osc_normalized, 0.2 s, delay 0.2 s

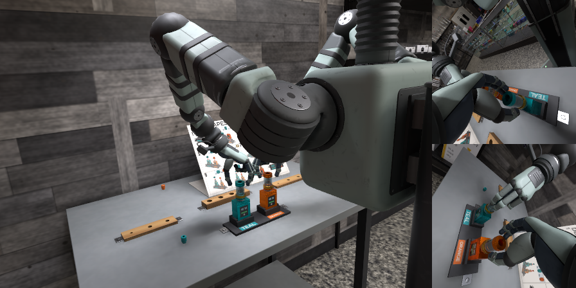R 404 -49 139, 0 1 -100, 57 82 0, 40, tips 12 13 105, 20 66 105, 5 65 105, -9 34 55. L 404 64 140, -1 0 -100, 54 84 0, 40, tips 13 -13 104, 20 -65 105, 6 -66 105, -8 -34 55. Base. Camera -240 497 451, 85 -48 -24, -50 -86 -7

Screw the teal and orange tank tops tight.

[-0.001, 0.006, 0.004, 0.005, -0.006, 0.588, 0.01, 0.000, 0.000, 0.000, 0.000, 0.000, 0.000, 0.000, 0.000, 0.000, 0.000, 0.000, 0.000, -0.010, 0.001, 0.001, 0.014, 0.000, 0.595, 0.02, 0.000, 0.000, 0.000, 0.000, 0.000, 0.000, 0.000, 0.000, 0.000, 0.000, 0.000, 0.000, 0.000, 0.000, 0.000]
